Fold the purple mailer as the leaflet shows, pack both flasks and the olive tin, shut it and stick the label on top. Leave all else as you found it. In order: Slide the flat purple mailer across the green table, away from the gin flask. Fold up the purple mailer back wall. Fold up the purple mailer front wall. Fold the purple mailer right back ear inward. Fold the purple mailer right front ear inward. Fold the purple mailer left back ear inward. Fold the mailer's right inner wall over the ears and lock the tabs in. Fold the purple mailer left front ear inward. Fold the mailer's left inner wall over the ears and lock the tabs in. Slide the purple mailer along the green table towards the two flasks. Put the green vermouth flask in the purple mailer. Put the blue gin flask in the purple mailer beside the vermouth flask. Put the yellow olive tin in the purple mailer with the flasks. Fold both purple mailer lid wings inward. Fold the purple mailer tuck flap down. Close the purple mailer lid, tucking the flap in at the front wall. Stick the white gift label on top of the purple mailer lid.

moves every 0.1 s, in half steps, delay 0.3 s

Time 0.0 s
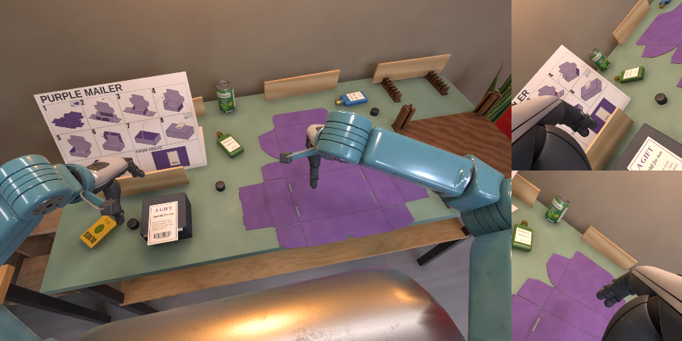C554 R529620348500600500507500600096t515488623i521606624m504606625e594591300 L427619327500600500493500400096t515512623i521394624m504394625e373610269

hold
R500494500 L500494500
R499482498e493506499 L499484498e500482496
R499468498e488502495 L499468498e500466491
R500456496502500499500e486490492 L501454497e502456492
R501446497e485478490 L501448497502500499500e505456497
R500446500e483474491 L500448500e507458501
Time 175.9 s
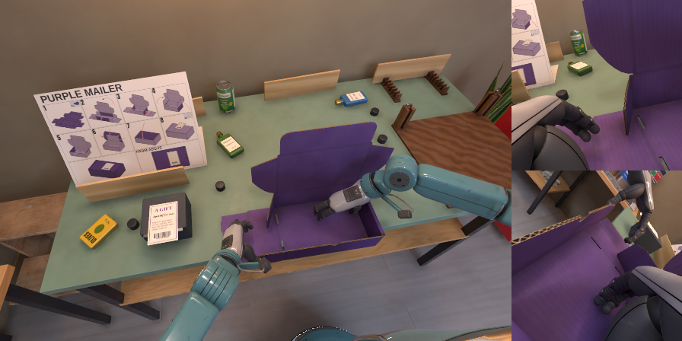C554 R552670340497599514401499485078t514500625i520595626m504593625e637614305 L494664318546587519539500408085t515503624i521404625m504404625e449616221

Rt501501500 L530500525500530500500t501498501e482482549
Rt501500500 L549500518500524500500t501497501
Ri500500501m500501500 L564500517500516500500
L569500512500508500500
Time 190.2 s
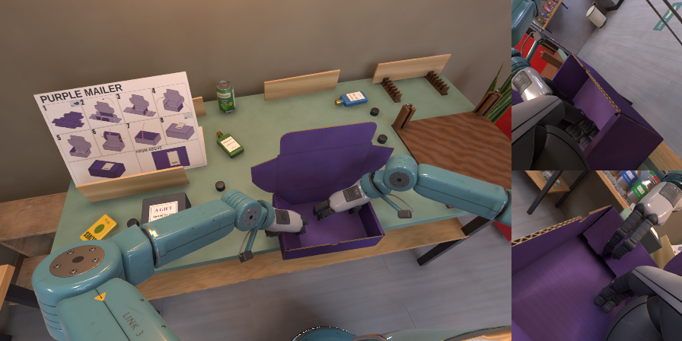C554 R551670340497599514401499485081t514499625i520595625m504595625e637614305 L513664324497598517401500485053t515486625i521417626m504419625e443584272

L518514511i500499500
L514518508
L504518503t500496500
L496518500t500490499i500507500m500503500
L494518501t502477495i500516498m500508499
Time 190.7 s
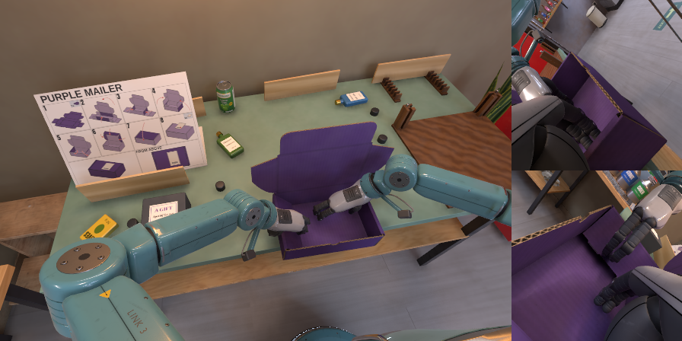C554 R551670340497599514401499485081t514499625i520595625m504595625e637614305 L516666325497598517401500485050t515483625i521417625m504419625e445586274

L497514502t503467489i499524495m500512497
L498508501t503469490i499520496
L500504500500500496500t503468488i500516496m500510498
L503500501500500491500t504470489i500514497m500507499
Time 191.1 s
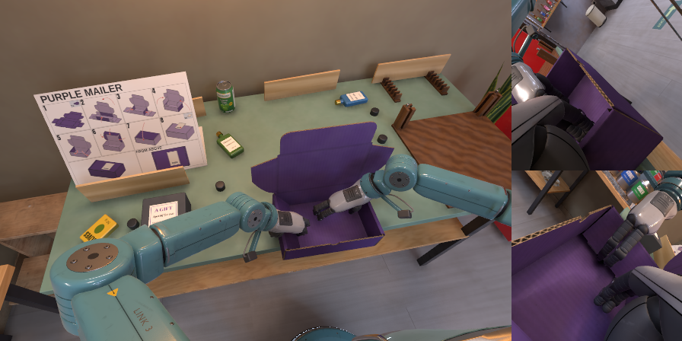C554 R551670340497599514401499485081t514499625i520594625m504595625e637614305 L514669325497598517401499485037t515476624i521425625m505424625e445587274

L501500502501500490500i500515496m500507499
L503498501501500490500
L500498500501502490500
L501496502503502489500
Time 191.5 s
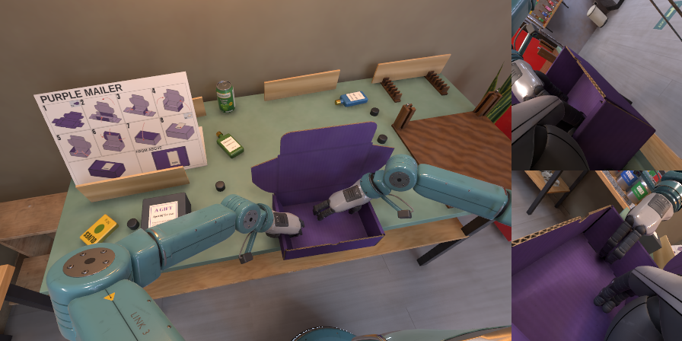C554 R551670340497599514401499485081t514499624i520594626m504595625e637614305 L513669325500598517401503485022t515470623i521432624m505432623e444588271

L503496501502500492500t504472489i499516495m500509498
L504496503500500496500i499516495
L505496502m500509497
L505496502t504474489i500514496m500508498
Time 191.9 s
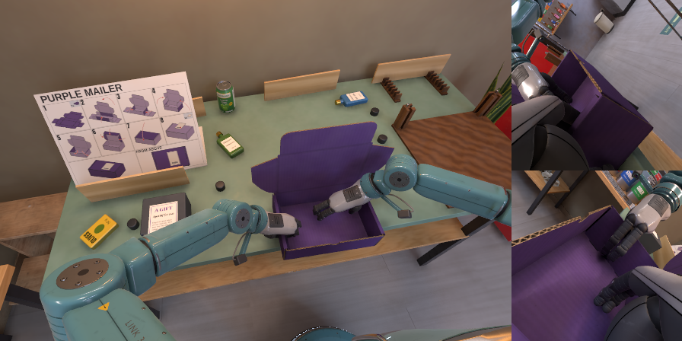C554 R551670341497599514401499484081t514499624i520594626m504595625e637614305 L511669325506598519402509485014t515464622i521436623m505436623e443590268

L505496502m500506498
L504496503t503475489i500512496m500506498
L505498502499500507500t503474488i499513495m500508497
L508500502496500518500e510468534
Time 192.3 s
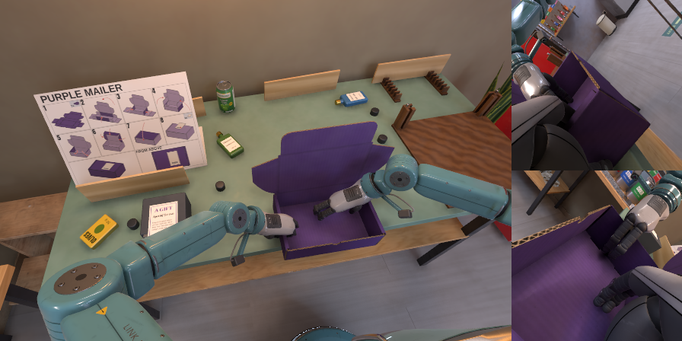C554 R552670341496599514401499484081t514498624i520593626m504595625e637614305 L511669325507598518402509485004t516460621i520442623m504441622e443590268

L508502502496500525500
L508504502497500527500
L506506503497500520500
hold
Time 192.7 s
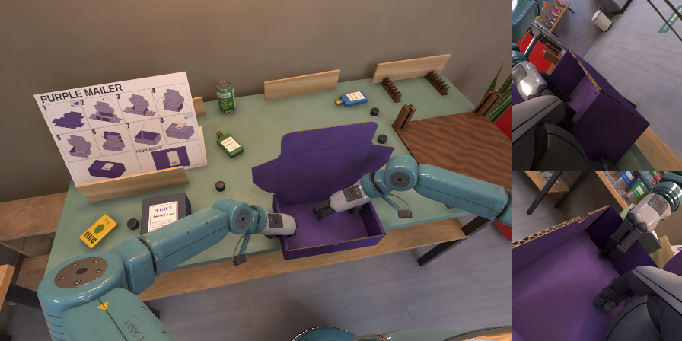C554 R552670341496599514401499484081t514498624i520593626m504595625e637614304 L511669324498599517401501485004t515460622i520442623m504441623e444585273

hold
L505504502497500511500
L508504502496500521500
L508506502496498521500
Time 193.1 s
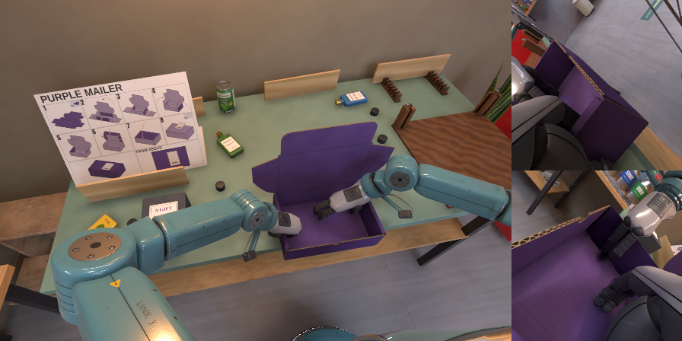C554 R552670341496599514401499485081t514498624i520593626m504595625e637614304 L511669324487598516402489485003t515461622i520442623m504442622e446584276

L508504502498498517500
L505504502499500510500
hold
Lt503471486i501511496
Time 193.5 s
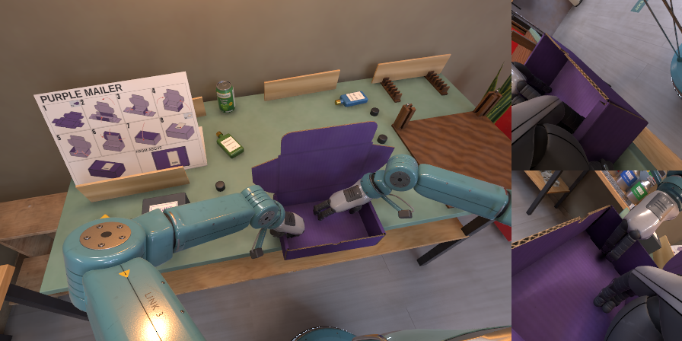C554 R552670341496599514401499485081t514498624i520593626m504595625e637614304 L512669325475596513404477485004t515462623i520443623m504443622e450583281

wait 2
Lt501485494i499505498m500503499
Lt499500500i499500500m500501500
Lt500501500i499499500m500499500
L503504501t500501500i500498500m500498500
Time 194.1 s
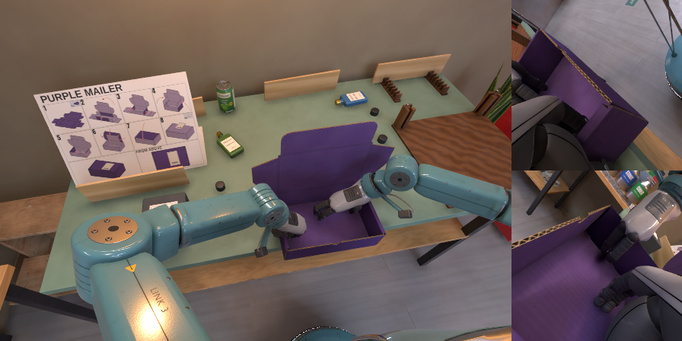C554 R552670341496599514401499485081t514498624i520593626m504595625e637614305 L512669325472595513405474485004t516462623i521443623m504443622e450582282

Lt500500499i500497500m500497500
Lt500501499i500497500m500496500
Lt500507500i500493502m500494502
Lt500508500i501492502
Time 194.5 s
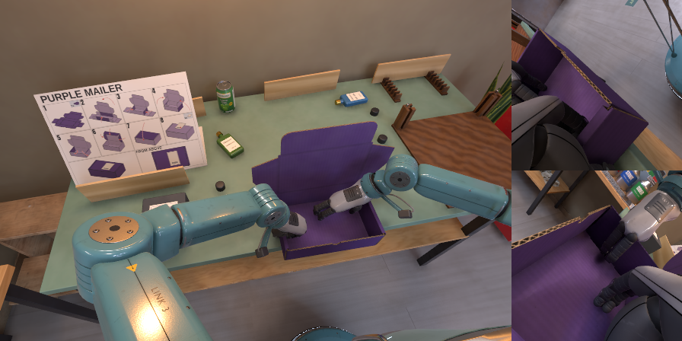C554 R552670341496599514401499485081t514498624i520593626m504595625e637614305 L512670325472595513405474485009t515466624i520441623m504442622e451583282

Lt500507501i501490503m500496503
Lt500503501i501489503m500497502
Lt500500501i501488503
Li501487502
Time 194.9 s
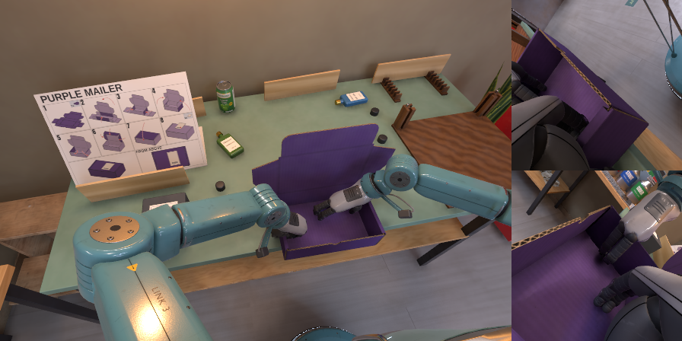C554 R552670341496599514401499485081t514498624i520593626m504595625e637614304 L512669325472595513405474485020t515472623i520438623m504436624e451583282

Li501486502
Li501485502
Li501485503
Li501485503
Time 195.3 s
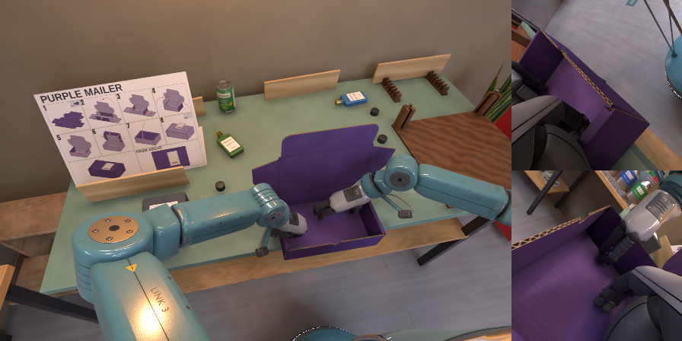C554 R552670341496599514401499485081t514498624i520593626m504595625e637614304 L512669325472595513405474485024t515473625i521435624m504434625e451582282

Li501484502
L500498500t500506500i501478501m500494500
L500480500499500498500t500511500i501470499m500488500
L497462504499500489500t500513500i501470498m500487500
L492450507498498480500i500492499
